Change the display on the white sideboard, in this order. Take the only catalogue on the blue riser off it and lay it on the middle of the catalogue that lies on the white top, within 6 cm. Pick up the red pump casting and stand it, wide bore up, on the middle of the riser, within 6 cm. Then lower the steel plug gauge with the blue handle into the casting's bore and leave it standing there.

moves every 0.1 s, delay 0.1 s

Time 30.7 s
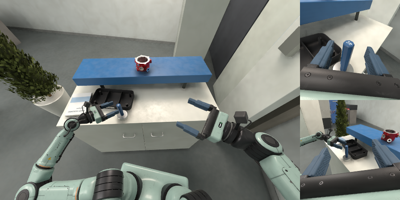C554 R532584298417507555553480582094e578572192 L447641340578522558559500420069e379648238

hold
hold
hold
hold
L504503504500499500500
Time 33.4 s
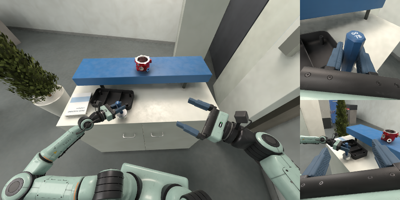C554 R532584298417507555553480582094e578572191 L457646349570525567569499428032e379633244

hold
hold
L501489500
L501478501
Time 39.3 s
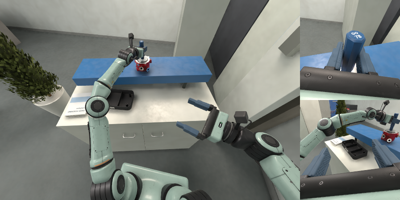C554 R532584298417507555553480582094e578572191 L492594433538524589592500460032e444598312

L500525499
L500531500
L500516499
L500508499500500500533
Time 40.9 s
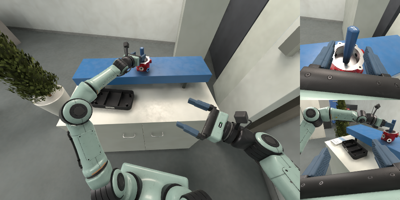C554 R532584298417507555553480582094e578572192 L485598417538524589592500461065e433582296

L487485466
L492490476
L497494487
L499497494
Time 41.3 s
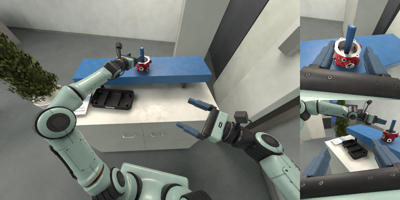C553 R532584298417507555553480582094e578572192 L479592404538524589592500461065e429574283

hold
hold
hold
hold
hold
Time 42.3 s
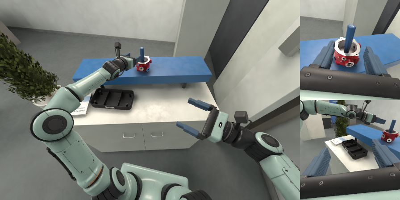C554 R532584298417507555553480582094e578572191 L479592403538524589592500461065e428573282

hold
hold
hold
hold
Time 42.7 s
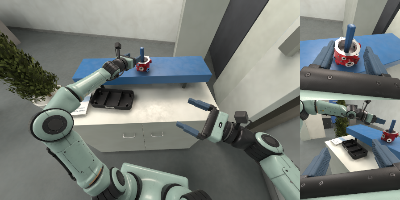C554 R532584298417507555553480582094e578572191 L479592403538524589592500461065e428573282

hold
hold
hold
hold
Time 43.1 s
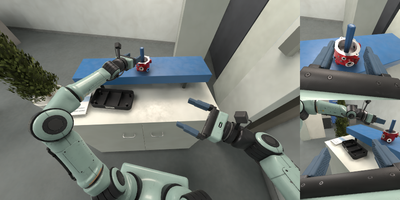C554 R532584298417507555553480582094e578572192 L479592403538524589592500461065e428573282

done
